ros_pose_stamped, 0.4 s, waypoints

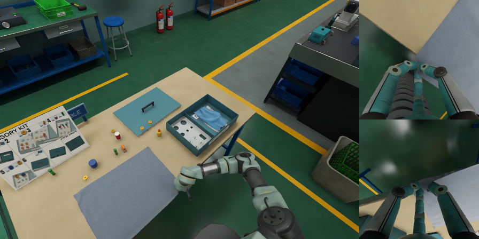R 425 -224 16, 15 -1 -99, 76 64 11, 0, tips 0 -4 148, 9 4 149, -5 5 149. L 422 218 18, 32 0 -95, 89 -35 30, 1, tips 0 4 148, 8 -7 147, -8 -7 148. Base. Camera 198 76 1062, 43 -47 -77, -69 -72 5
right_pose: {position: {x: 0.4253, y: -0.2238, z: 0.0162}, orientation: {x: 0.423, y: 0.903, z: 0.029, w: 0.068}}
right_gripper: {position: 0.0000}
right_thumb: {thumb_x: 0.0000, thumb_y: -0.0042, thumb_z: 0.1479}
right_index: {index_x: 0.0092, index_y: 0.0038, index_z: 0.1490}
right_middle: {middle_x: -0.0051, middle_y: 0.0048, middle_z: 0.1488}
left_pose: {position: {x: 0.4218, y: 0.2183, z: 0.0183}, orientation: {x: 0.811, y: 0.562, z: 0.131, w: 0.092}}
left_gripper: {position: 0.0013}
left_thumb: {thumb_x: 0.0000, thumb_y: 0.0043, thumb_z: 0.1476}
left_index: {index_x: 0.0084, index_y: -0.0069, index_z: 0.1475}
left_middle: {middle_x: -0.0077, middle_y: -0.0075, middle_z: 0.1477}
base: {forward: 0.0000, left: 0.0000, turn_left: 0.000}

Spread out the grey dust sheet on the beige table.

right_pose: {position: {x: 0.4379, y: -0.2234, z: 0.0275}, orientation: {x: 0.425, y: 0.903, z: 0.030, w: 0.066}}
right_gripper: {position: 0.0082}
right_thumb: {thumb_x: 0.0000, thumb_y: 0.0103, thumb_z: 0.1398}
right_index: {index_x: -0.0104, index_y: -0.0059, index_z: 0.1361}
right_middle: {middle_x: 0.0129, middle_y: -0.0074, middle_z: 0.1362}
left_pose: {position: {x: 0.4355, y: 0.2181, z: 0.0296}, orientation: {x: 0.804, y: 0.578, z: 0.112, w: 0.082}}
left_gripper: {position: 0.0018}
left_thumb: {thumb_x: 0.0000, thumb_y: -0.0094, thumb_z: 0.1400}
left_index: {index_x: -0.0071, index_y: 0.0039, index_z: 0.1372}
left_middle: {middle_x: 0.0072, middle_y: 0.0040, middle_z: 0.1376}
base: {forward: 0.0004, left: 0.0001, turn_left: 0.000}
